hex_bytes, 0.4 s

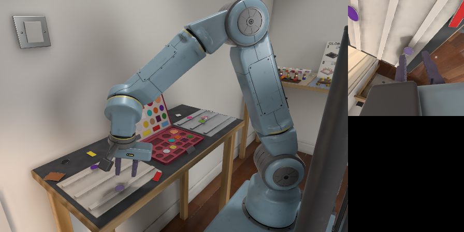R -149 376 529, -16 99 5, 99 16 3, 31. Camera 441, 0 38 92, 100 1 0

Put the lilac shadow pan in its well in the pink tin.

76E7C38B080C80F813912
